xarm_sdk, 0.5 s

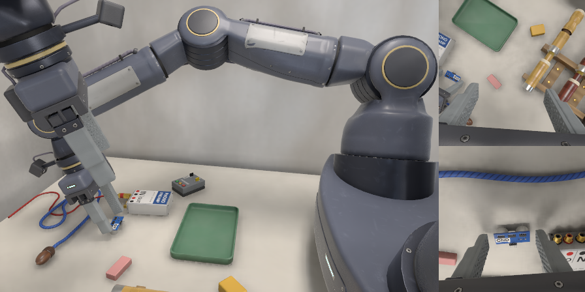R 565 -103 828, -37 -4 -93, 13 -99 -1, 57. L 475 58 1039, -28 -23 -93, -51 86 -6, 80. Base. Camera 280 382 1195, 13 -92 -37, -99 -15 3
right.set_servo_cartesian([564.8, -102.7, 828.3, -179.6, 22.0, 7.6])
right.set_gripper_position(441)
left.set_servo_cartesian([474.6, 58.1, 1038.8, -176.2, -21.2, -150.9])
left.set_gripper_position(618)
base.move(0.0, 0.0, 0.0)

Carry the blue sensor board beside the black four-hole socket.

right.set_servo_cartesian([561.0, -102.6, 818.5, -179.9, 24.7, 7.5])
right.set_gripper_position(442)
left.set_servo_cartesian([474.4, 58.0, 1038.9, -176.2, -21.2, -150.9])
base.move(0.1, 0.0, 0.0)
